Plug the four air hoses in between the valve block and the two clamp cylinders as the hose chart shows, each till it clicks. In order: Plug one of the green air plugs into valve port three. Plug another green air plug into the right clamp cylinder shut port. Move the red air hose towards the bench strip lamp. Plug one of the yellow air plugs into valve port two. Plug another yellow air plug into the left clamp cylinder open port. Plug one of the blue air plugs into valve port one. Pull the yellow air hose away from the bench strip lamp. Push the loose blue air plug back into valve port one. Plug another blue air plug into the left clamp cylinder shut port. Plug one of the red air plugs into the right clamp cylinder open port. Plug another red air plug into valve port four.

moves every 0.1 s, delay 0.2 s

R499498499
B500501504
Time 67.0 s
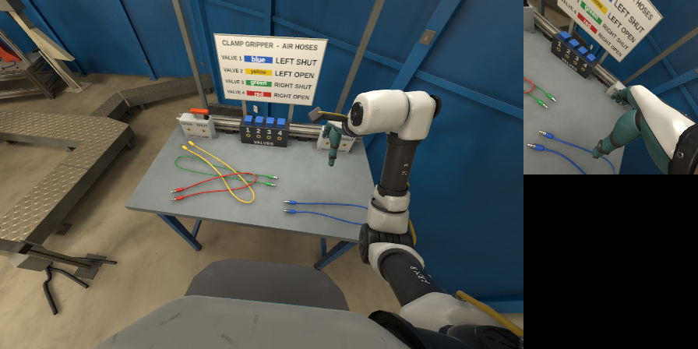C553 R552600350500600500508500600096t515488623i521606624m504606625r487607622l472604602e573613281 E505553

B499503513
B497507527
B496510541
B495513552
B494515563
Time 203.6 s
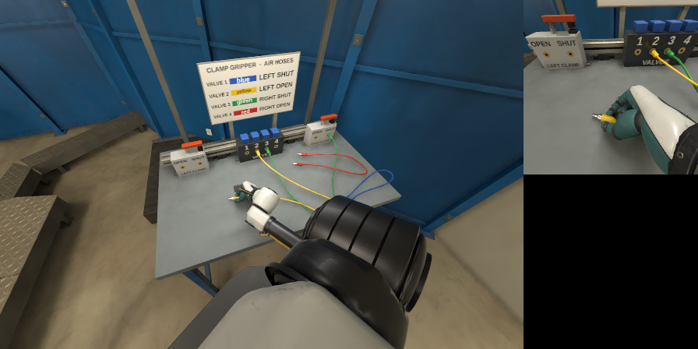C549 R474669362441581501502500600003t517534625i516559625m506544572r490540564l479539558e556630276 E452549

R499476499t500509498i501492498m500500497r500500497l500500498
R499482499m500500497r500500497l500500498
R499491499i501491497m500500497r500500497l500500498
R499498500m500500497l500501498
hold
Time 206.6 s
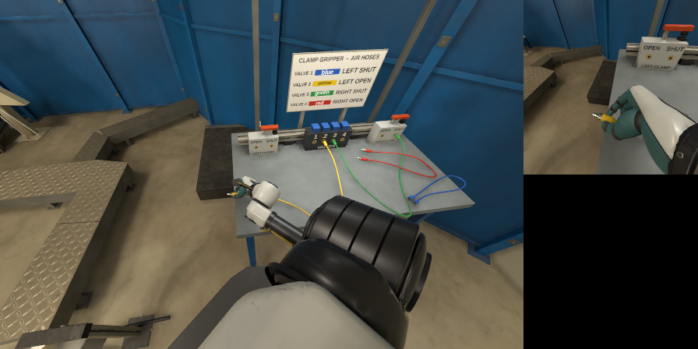C549 R474661362441581501502500600003t517534625i516560625m507545562r490543556l478542551e559628279 E452549

R496497524500519500500
R496498527500520500500
R497497528500521500500t501512497i501489497
R498497528501521500500t501510497i501491497
R500497527501522501500t501512497i502489497
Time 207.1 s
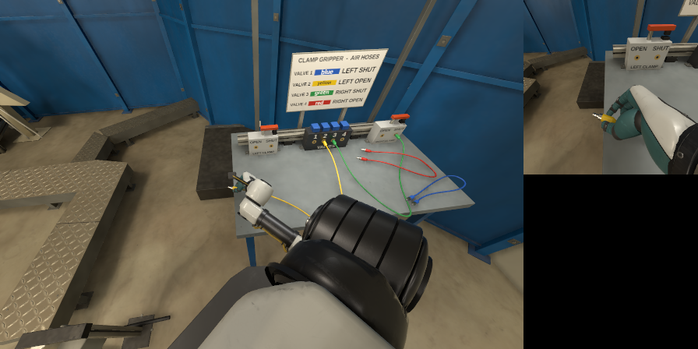C549 R474661371442581513522500597003t517534625i516560625m507545562r490543556l478542551e549631280 E452549

R501497526502521502500t501513496i502487496
R504497522503519502500t501515495i502485495
R506497518503516503500t501513496i502487496
R508497514503513504500t501509497i501491497
R509496512504512505500
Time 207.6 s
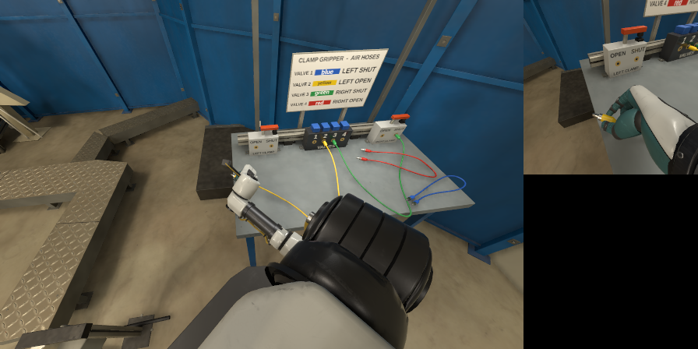C549 R475660385448579534554500584003t516534625i516560626m507545562r490543556l478542551e536633285 E452549

R513496513505515506500
R515495515505518508500
R515494515504518508500
R512494513502516507500
R511494513501515507500
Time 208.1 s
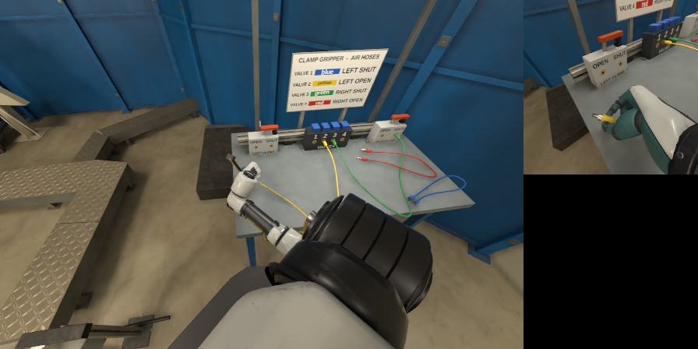C549 R480658393452571551573501568003t516534625i516560626m507545562r490543556l478542551e534632288 E452549

R512494515500516507500
R518493521497519508500
R523493528492522508500
R524494535486522507500t502511497i502490497
R521496538482519505500t502513496i502488496
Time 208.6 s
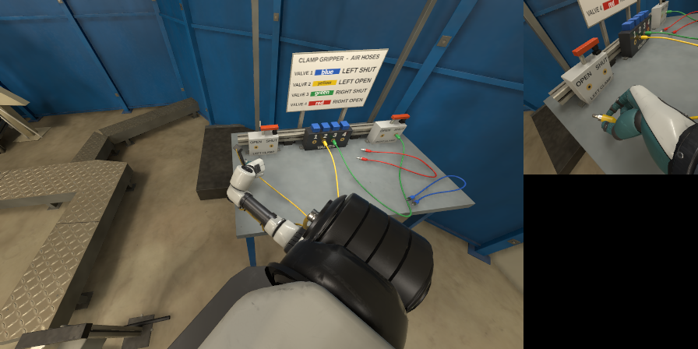C549 R488656401459565564589511545003t516534625i516560626m507545562r490543556l478542551e532630295 E452549

R513499536481512503500t502514495i502486495
R505501530484507501500t502516494i502484494
R500500516490503500500t503518494i503483494
Rt503519493i504481492
R500498498t503516495i503484494
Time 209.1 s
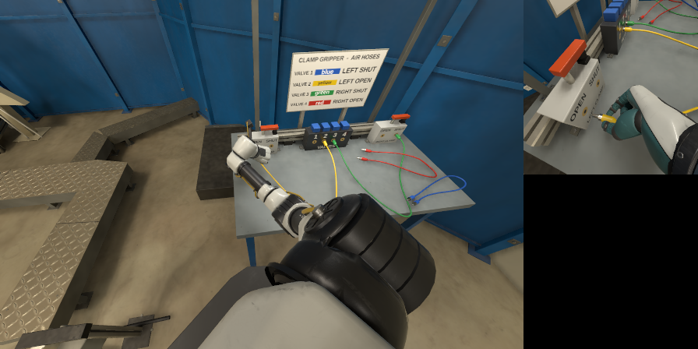C549 R496656418470578555595526515003t516534624i516560626m507545562r490543556l478542551e522619315 E452549

Rt502510497i501489496
R500498499t502509498i499491497
hold
hold
R500498502500503500500t502510497i501491497
